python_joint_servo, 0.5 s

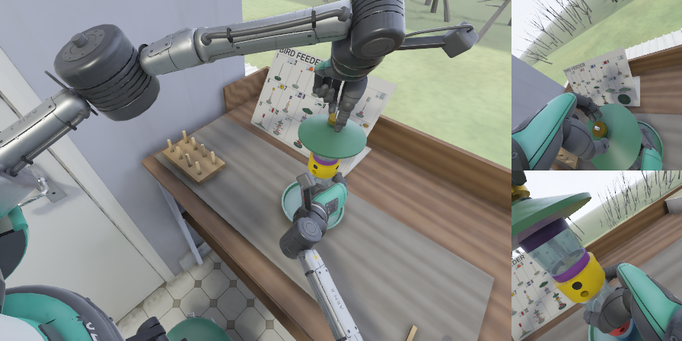R joints 51 33 -69 103 -7 -55 147, 592 2 1072, 58 71 -40, 78 -62 1, 42, tips 16 17 124, 24 72 125, 7 76 125, -11 44 56, -22 42 51. L joints 110 2 -88 57 67 -101 84, 585 -7 1263, 0 0 -100, -82 -57 0, 38, tips 15 -19 124, 24 -73 125, 6 -73 125, -10 -40 66, -21 -39 59. Torso joints 366. Base. Camera 200 -159 1538, 48 47 -74, 69 -73 -1
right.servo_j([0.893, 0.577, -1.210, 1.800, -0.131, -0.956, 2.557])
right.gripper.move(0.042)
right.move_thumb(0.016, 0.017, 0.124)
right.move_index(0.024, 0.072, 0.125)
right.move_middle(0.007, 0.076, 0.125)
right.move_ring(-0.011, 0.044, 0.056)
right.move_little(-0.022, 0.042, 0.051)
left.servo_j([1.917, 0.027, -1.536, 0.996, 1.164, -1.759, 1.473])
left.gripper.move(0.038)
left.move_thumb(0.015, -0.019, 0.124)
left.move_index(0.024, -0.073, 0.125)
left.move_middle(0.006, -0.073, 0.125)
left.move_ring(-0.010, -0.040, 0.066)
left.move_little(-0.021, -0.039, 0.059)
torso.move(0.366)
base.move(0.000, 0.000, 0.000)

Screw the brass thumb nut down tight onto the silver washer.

right.servo_j([0.886, 0.579, -1.207, 1.796, -0.135, -0.945, 2.569])
right.gripper.move(0.027)
right.move_thumb(0.017, 0.064, 0.106)
right.move_index(0.021, 0.049, 0.118)
right.move_middle(0.005, 0.053, 0.117)
right.move_ring(-0.011, 0.043, 0.056)
right.move_little(-0.022, 0.041, 0.052)
left.servo_j([1.912, 0.056, -1.531, 1.044, 1.163, -1.745, 1.458])
left.gripper.move(0.025)
left.move_thumb(0.015, -0.026, 0.124)
left.move_index(0.024, -0.065, 0.125)
left.move_middle(0.006, -0.066, 0.125)
left.move_little(-0.021, -0.039, 0.060)
